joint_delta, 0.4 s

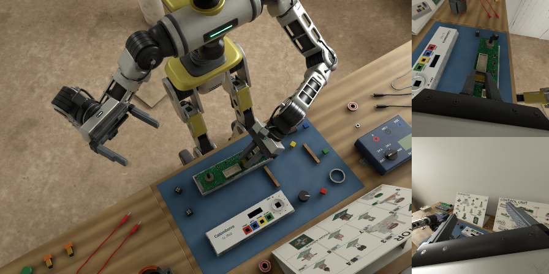R joints 6 48 59 130 -81 78 -16, 353 -365 1265, 88 48 -7, 48 -86 17, 110. L joints 46 17 -58 99 -109 62 -34, 407 -106 935, 1 -77 -64, -100 5 -8, 22. Torso joints 435. Base. Camera 767 -363 1958, -43 17 -89, 51 86 -9

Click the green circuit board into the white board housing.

L477501488501486473479478 B500500500
